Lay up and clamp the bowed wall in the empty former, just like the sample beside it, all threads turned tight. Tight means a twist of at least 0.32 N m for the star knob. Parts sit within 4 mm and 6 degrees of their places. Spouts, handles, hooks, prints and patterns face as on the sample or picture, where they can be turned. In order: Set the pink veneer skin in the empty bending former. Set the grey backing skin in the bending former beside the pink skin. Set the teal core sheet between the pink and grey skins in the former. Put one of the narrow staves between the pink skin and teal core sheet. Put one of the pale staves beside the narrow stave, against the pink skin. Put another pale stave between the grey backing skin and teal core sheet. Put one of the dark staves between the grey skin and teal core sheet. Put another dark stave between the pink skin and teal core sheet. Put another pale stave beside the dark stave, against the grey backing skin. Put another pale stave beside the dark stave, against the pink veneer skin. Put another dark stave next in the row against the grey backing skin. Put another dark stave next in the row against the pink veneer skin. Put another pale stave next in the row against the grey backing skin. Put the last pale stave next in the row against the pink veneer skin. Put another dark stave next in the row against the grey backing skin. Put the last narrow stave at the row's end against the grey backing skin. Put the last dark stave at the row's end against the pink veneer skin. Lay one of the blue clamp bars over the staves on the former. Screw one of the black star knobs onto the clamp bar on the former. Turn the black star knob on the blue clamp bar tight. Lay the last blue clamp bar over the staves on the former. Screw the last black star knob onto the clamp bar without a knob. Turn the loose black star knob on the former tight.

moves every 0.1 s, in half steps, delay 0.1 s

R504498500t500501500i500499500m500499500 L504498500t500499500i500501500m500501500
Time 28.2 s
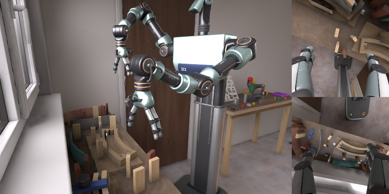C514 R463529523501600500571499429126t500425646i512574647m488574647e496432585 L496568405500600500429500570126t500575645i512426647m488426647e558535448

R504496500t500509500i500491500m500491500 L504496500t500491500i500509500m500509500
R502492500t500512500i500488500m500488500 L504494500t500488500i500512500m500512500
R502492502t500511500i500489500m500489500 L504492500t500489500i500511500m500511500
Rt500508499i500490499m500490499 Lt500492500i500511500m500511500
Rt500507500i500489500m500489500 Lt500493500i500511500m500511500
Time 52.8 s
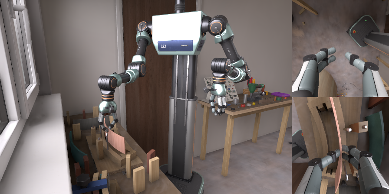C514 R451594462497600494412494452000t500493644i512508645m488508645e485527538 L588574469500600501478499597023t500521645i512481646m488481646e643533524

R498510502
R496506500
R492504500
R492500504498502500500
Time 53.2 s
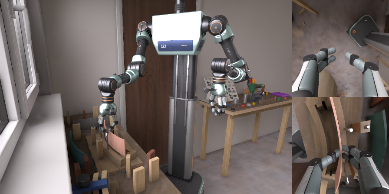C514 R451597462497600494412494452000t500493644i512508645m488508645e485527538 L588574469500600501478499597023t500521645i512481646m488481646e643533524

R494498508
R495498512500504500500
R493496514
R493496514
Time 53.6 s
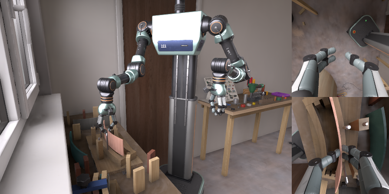C514 R449597463497600494411494454000t500493644i512508645m488508645e484527538 L588574469500600501478499597023t500521645i512481646m488481646e643533524

R495498514500502500500
R495500514500504500500
R495500514
R495498512500502500500
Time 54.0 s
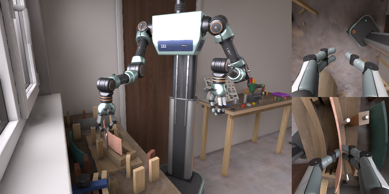C514 R448597465497600494410494456000t500493644i512508645m488508645e484529540 L588574469500600501478499597023t500521645i512481646m488481646e643533524

R497502510500502500500
R500506506
R502510502502500502500
R502510500
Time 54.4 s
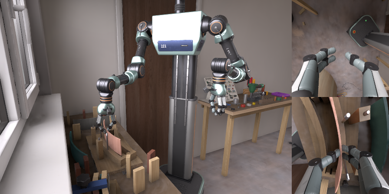C514 R448598466496600494410494457000t500493644i512508645m488508645e483529541 L588574469500600501478499597023t500521645i512481646m488481646e643533524

R502508498502500500500
R500508500502500500500
R500508500502500502500
R502510500
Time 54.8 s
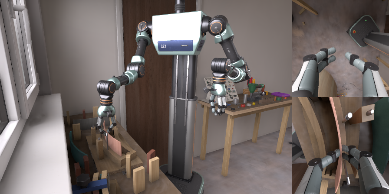C514 R448601466496600496410494457000t500493644i512508645m488508645e483528540 L588574469500600501478499597023t500521645i512481646m488481646e643533524

R502508500
R502510502502500500500
R502510502
R502508500
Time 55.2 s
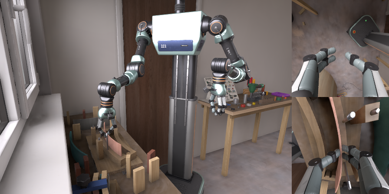C514 R448603466495600497410494457000t500493644i512508645m488508645e483527539 L588574469500600501478499597023t500521645i512481646m488481646e643533524

R502508500
R502508502
hold
hold
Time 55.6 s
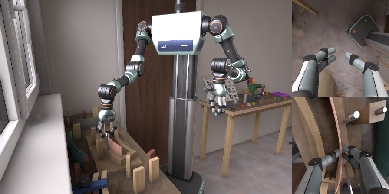C514 R449606465495600497410494457000t500493644i512508645m488508645e483526537 L588574469500600501478499597023t500521645i512481646m488481646e643533524

hold
hold
R500500504
R498500506
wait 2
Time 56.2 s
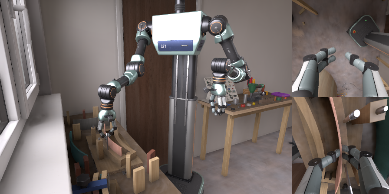C514 R448606466495600497410494457000t500493643i512508645m488508645e483526538 L589574469500600501478499597023t500521645i512481646m488481646e643533524

hold
R500500502t500511494i500491496m500490495
Rt500503499i500497499m500497499
Rt500499500i500501500m500501500
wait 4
R500482502t500495500i500505500m500505500
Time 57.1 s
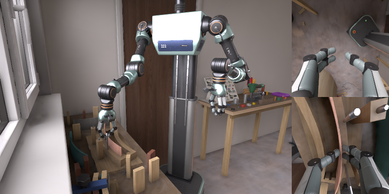C514 R448606466495600497410494457002t500491644i512510646m488510646e482526538 L589574469500600501478499597023t500521645i512481646m488481646e643533524

R500464504500502500500t500491500i500508500m500508500
R495438514500506500500t500490501i500508501m500507501
R490424527502514500500t500494501i500504501
R479424547502526500500
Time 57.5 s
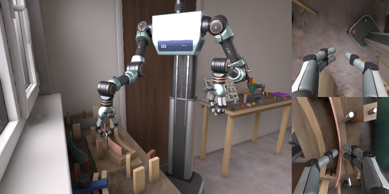C514 R448600466495600497409494458015t500484644i512516646m488516646e484528540 L588574469500600501478499597023t500521645i512481646m488481646e643533524

R470438564500538498500
R459462586500552498500t500500501
R452484603500562498500
R445504617500570496500
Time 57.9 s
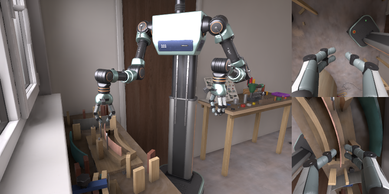C514 R442587479495600499402495483019t500481645i512518646m488517647e482534550 L589574469500600501478499597023t500521645i512481646m488481646e643533524

R441514625500574496500
R438520631500578496500
R438522631498578498500
R438522633498580498500
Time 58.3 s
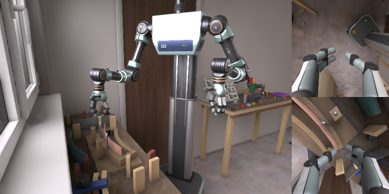C514 R430589503497600501406497533019t500482646i512518646m488517647e472538571 L588574469500600501478499597023t500521645i512481646m488481646e643533524

R440520627498578498500
R443520623498574498500
R450516607498566498500
R465510576498548500500
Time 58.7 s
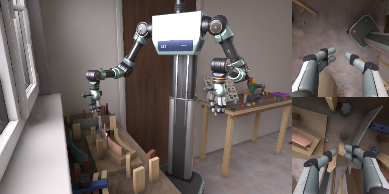C514 R418594529499600501437499578019t500482646i512518646m488517647e458531597 L588574469500600501478499597023t500521645i512481646m488481646e643533524

R479506549498530500500
R493504522500514500500
R498500508
R502498500
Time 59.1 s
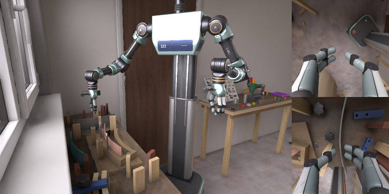C514 R412596541500600500458500591019t500482646i512518646m488517647e453525608 L588574469500600501478499597023t500521645i512481646m488481646e642533524

R502498502500500500500
hold
R502500502
R502510502
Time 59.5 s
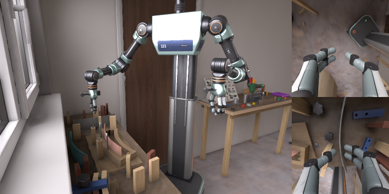C514 R412596541500600500459500591019t500482646i512518646m488517647e453525608 L588574469500600501478499597023t500521645i512481646m488481646e642533524

R504524500
R504546500
R502560500t500501500
R502556502t500505498i500497499m500496499
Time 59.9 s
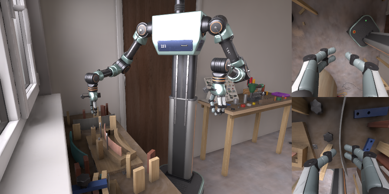C514 R412601541500600500459500591019t500482646i512518646m488517647e455527606 L588574469500600501478499597023t500521645i512481646m488481646e642533524

R502538502t500502500i500498500m500498500
R502518502t500506498i500496499m500496499
Rt500499501i500499501m500500501
hold
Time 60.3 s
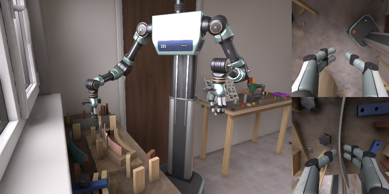C514 R412610541500600500459500591013t500485645i512515646m488515646e458530602 L588574469500600501478499597023t500521645i512481646m488481646e642533524

Rt500502501i500498501m500497501
Rt500504500i500495500m500494500
Rt500505500i500494500
Rt500505500i500494500m500494500
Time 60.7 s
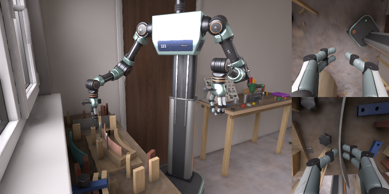C514 R412610541500600500459500591007t500488645i512512647m488512647e458530602 L588574469500600501478499597023t500521645i512481646m488481646e642533524

Rt500505500i500494500m500494500
Rt500501500i500497500m500497500
Rt500508496i500494497m500494497
Rt500515492i500489494m500488494
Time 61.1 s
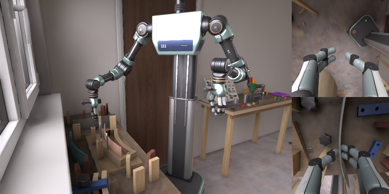C514 R412610541500600500459500591002t500490646i512508648m488508648e458530602 L588574469500600501478499597023t500521645i512481646m488481646e642533524

Rt500521488i500484491m500484491
Ri500485492m500485492
Rt500520489i500484492m500484492
hold
